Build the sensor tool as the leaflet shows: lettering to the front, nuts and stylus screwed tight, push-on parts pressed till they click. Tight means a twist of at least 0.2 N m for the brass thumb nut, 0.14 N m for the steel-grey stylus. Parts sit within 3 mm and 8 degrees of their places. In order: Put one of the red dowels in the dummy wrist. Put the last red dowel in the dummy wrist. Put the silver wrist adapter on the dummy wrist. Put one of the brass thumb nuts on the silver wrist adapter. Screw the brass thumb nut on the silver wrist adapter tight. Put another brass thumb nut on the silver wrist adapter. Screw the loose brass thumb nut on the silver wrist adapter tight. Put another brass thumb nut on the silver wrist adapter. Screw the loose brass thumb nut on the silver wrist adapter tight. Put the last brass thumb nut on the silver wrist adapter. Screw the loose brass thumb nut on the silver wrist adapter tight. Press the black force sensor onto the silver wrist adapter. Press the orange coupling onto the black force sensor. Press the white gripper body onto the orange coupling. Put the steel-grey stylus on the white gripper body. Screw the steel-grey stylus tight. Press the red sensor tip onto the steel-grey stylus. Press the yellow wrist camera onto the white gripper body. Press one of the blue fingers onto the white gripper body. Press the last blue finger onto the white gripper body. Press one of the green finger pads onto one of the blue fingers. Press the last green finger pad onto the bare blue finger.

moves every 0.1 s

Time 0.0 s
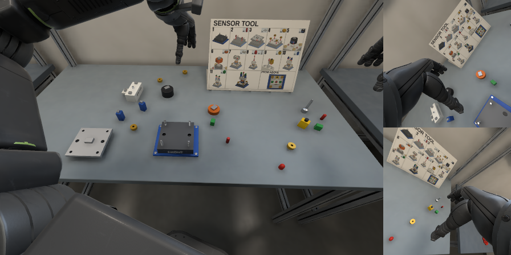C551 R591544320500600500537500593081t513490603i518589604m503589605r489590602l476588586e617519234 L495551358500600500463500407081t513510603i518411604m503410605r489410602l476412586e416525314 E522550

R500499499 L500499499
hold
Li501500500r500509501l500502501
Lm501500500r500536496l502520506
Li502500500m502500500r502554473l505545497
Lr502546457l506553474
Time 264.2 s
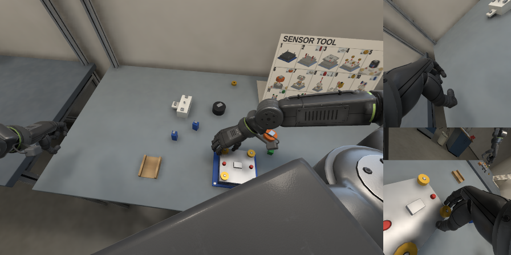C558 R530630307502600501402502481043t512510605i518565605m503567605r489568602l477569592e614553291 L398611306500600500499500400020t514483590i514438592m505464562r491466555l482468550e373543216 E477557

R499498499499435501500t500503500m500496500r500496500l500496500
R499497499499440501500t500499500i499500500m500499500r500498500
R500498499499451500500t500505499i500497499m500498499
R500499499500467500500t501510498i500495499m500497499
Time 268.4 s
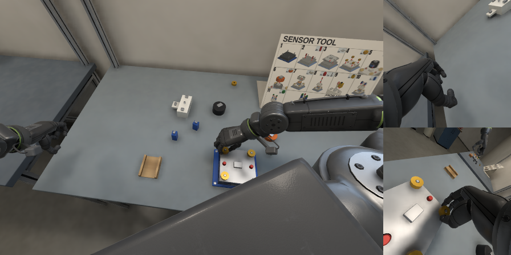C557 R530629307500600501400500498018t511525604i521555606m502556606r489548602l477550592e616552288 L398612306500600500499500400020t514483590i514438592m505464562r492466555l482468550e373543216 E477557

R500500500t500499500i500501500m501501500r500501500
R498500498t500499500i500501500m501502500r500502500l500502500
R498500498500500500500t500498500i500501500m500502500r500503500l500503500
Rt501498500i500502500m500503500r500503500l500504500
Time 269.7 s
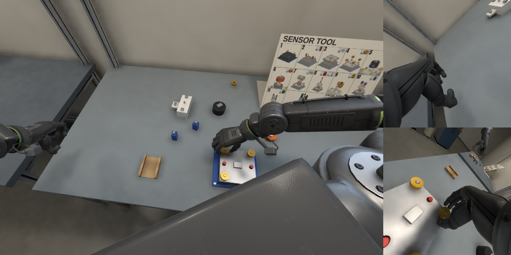C558 R529629307500600501400500497034t513516605i518563605m503563605r489562602l477564592e615552288 L398611306500600500499500400020t514483590i514438592m505464562r491466555l482468550e373543216 E477557

R500491499
R501482501500501500500
R504480512500505500500
R507482526500511500500
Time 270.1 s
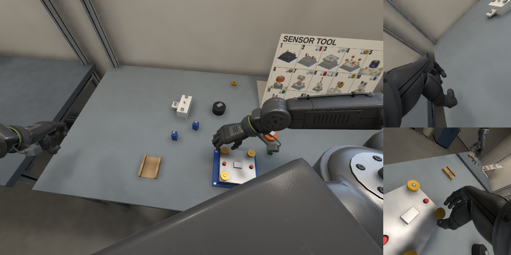C558 R530624308500600501400500500036t512515605i518564605m503564605r489564602l477566592e616551287 L398611306500600500499500400020t514483590i514438592m505464562r492466555l482468550e373543216 E477557

R511488543500517500500
R514492557500523500500
R516495565501526500500
R517497569501527500500
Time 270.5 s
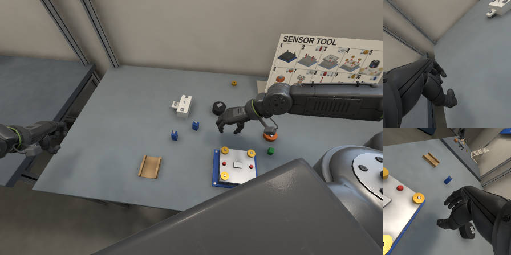C558 R534622326500600500403500523036t512515605i518564605m503564605r489564602l477566592e616551287 L398611306500600500499500400020t514483590i514438592m505464562r492466555l482468550e373543216 E477557

R518499570501528500500
R518500570501528500500
R518501570501528500500
R518502570501528500500e486501526
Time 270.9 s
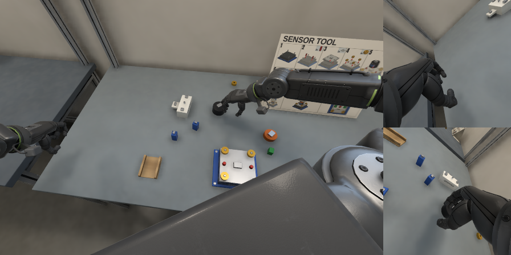C558 R539622348500600500414500551036t512515605i518564605m503564605r489564602l477566592e614551292 L398611306500600500499500400020t514483590i514438592m505464562r492466555l482468550e373543216 E477557

R518502571501528500500e484500528
R518503571501529500500e480499530
R518504570502529500500
R518504570502529499500
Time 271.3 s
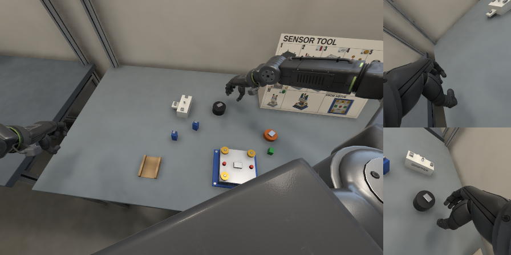C558 R545624370499600499433500575036t512515605i518564605m503564605r489564602l477566592e608551301 L398611306500600500499500400020t514483590i514438592m505464562r492466555l482468550e373543215 E477557

R517505570502528499500
R517506570501528499500
R517508569501528500500
R517510566501527500500
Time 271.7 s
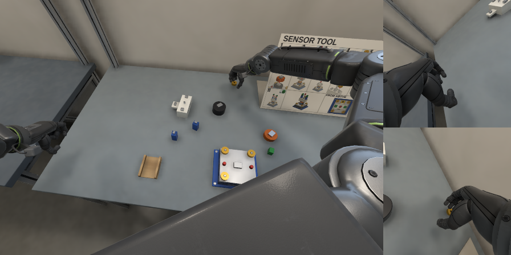C558 R549625389500600499455501589036t512515605i518564605m503564605r489564602l477566592e598553311 L398611306500600500499500400020t514483590i514438592m505464562r491466555l482468550e373543215 E477557

R514511557502523499500
R511513544502518499500
R507509528502512499500
hold
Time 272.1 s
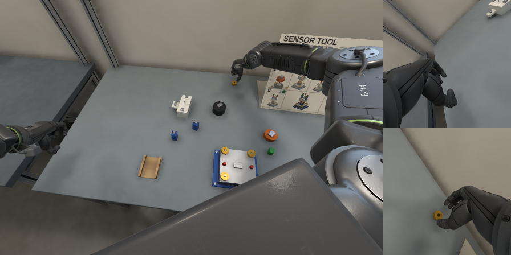C558 R554629405500600500476500597036t512515605i518564605m503564605r489564602l477566592e588556319 L398611305500600500499500400020t514483590i514438592m505464562r492466555l482468550e373543215 E477557

hold
hold
hold
R500500499
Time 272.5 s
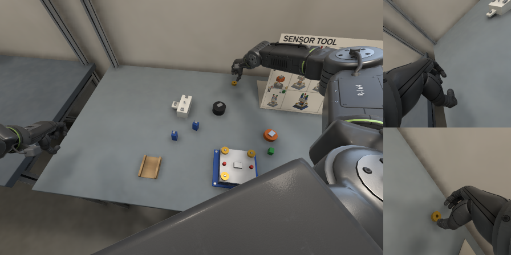C558 R554630406500600501478499598036t512515605i518564605m503564605r489564602l477566592e586557319 L398611305500600500499500400020t514483590i514438592m505464562r491466555l482468550e373543215 E477557

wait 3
Rt500499500i500501500
Rt500494501i501508501m501504501r500495498l500499500
Rt500485501i501517501m501513502r501483489l502487497
Rt500478499i502519500m502521501r502470470l505471484
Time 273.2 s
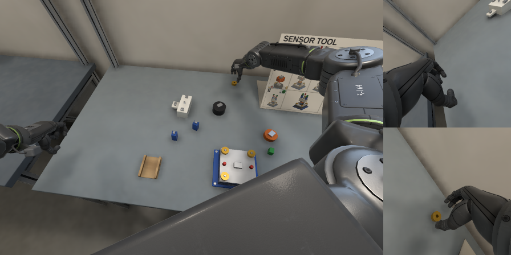C558 R554630406500600501478499598055t512506606i518575607m504571607r490553596l478558591e586557319 L398611305500600500499500400020t514483590i514438592m505464562r491466555l482468550e373543215 E477557

Rt500480498i502517498m502522499r502476462l505468466
Ri501510497r501487465l502480464
Rl500495475
Ri500502499r500500493l501500490
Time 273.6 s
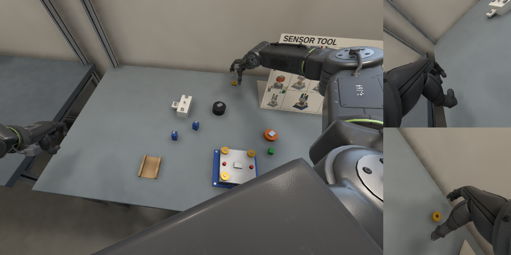C558 R554630406500600501478499598081t512490603i520588604m505589605r491534557l481532553e586557319 L398611305500600500499500400020t514483590i514438592m505464562r491466555l482468550e373543215 E477557

Rr500500498
Rr500500499l500501498
Rl500501498
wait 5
R501505499t500510501i500490501m500494500e495500503
R501511500t500516501i500485501m500489500
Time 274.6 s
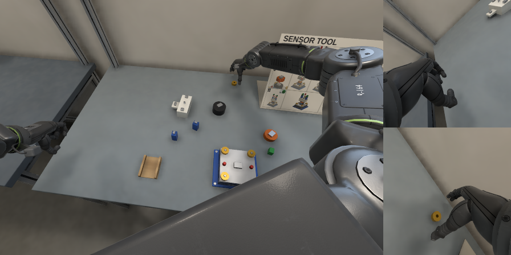C558 R554630406500600501478499598081t512490603i520589604m506589605r491534556l482533551e586557320 L398611305500600500499500400020t514483590i514438592m505464562r491466555l482468550e373543215 E477557

R502515501t500515501i500485501m500488500
R502517501499500500500t500512500i500487500m500488500
R501518500t500506500i500494500m500488500
R501518500t500507500i500495500m500489500
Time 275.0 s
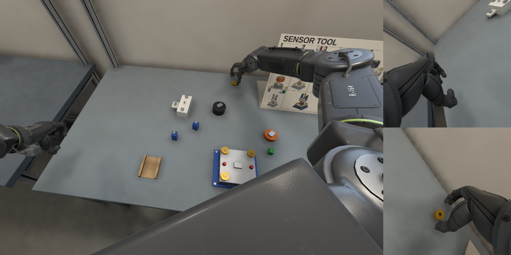C558 R554635407500600500478500597051t512508604i520569605m505573605r491534556l482533551e583559321 L398611305500600500499500400020t514483590i514438592m505464562r492466555l482468550e373543215 E477557

R501517499i500497500m500495500
R500514499i500498500m500499500
Rt501512499i500493500m500496499r500500498l501500498
R500504499t500501500i500499500m500498500r500500499l501500500
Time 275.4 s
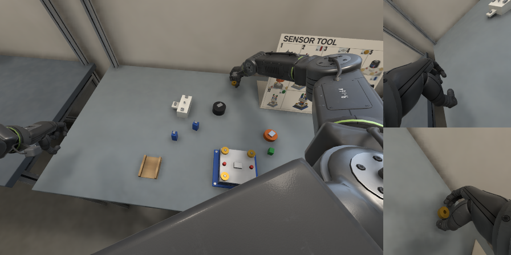C558 R554641407500600500478500598041t513514604i520566605m505568605r491534555l482533550e581562321 L398611305500600500499500400020t514483590i514438592m505464562r491466555l482468550e373543215 E477557

Rt501510499i500494500m500493499r500500498l500500499
Rt500495500i500502500m500501500r500500501l500500501
Ri500502500
Rm500503501
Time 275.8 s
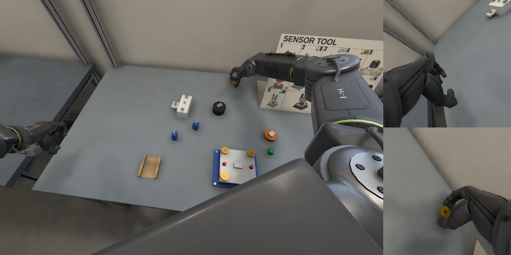C558 R554641407500600500478500598036t513516604i520564605m505565605r491534555l482533550e581563321 L398611305500600500499500400020t514483590i514438592m505464562r492466555l482468550e373543215 E477557

hold
hold
R499499498
R499498498
hold
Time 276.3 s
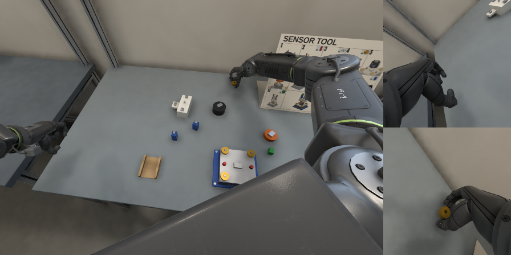C558 R554641407500600500478500598041t513513604i520566605m505566606r491534556l482533550e581563321 L398611305500600500499500400020t514483590i514438592m505464562r492466555l482468550e373543215 E477557

hold
hold
Rt500503500i500497500m500497500
Rt500505500i500495500m500495500
Rm500494500
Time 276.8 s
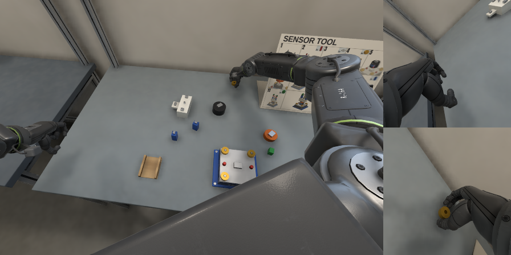C558 R554641407500600500478500598035t513516604i520563605m505563606r491534556l482533550e581563321 L398611305500600500499500400020t514483590i514438592m505464562r491466555l482468550e373543215 E477557

R500499498500499500500t500504500i500495500m500494500
Rt500504500i500495500m500494500
Ri500495500m500494500
Rt500503500i500495500m500494500
